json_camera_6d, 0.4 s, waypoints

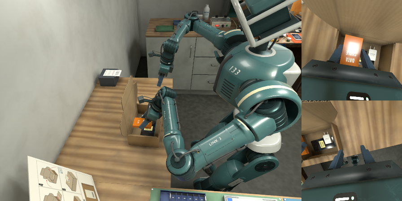R 50 -108 1073, -22 72 66, 14 -65 75, 53. L -37 103 944, -51 61 61, 15 -64 76, 53. Base. Camera 798, -4 -76 -65
{"right": {"position": [0.050, -0.108, 1.073], "rotation": [-0.965, -0.260, -0.044, 0.140, -0.647, 0.750], "gripper": 0.053}, "left": {"position": [-0.037, 0.103, 0.944], "rotation": [-0.847, -0.478, -0.232, 0.151, -0.636, 0.757], "gripper": 0.053}, "base": [0.000, 0.000, 0.000]}

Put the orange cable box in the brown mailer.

{"right": {"position": [0.050, -0.108, 1.073], "rotation": [-0.965, -0.260, -0.044, 0.140, -0.646, 0.750], "gripper": 0.053}, "left": {"position": [-0.031, 0.148, 0.997], "rotation": [-0.847, -0.479, -0.232, 0.154, -0.637, 0.755], "gripper": 0.043}, "base": [0.000, 0.000, 0.000]}
